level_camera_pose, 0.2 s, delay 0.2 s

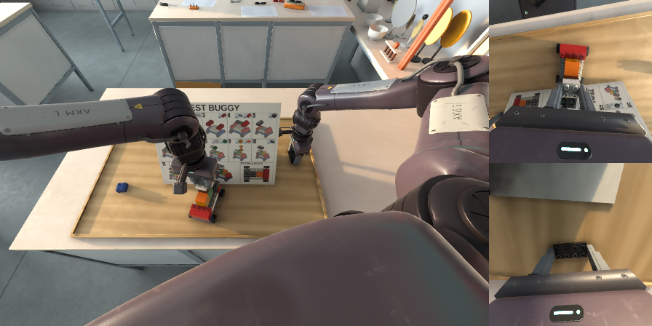R 203 658 466, 0 100 -1, -14 1 99, 63. L -128 530 273, 1 100 1, -97 0 22, 31. Base. Head -25 57. Camera 681, 0 84 55, 100 0 0
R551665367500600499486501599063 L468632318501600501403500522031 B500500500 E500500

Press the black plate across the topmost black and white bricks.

R551664366500600499486501599051 L468633319501600501403500522019
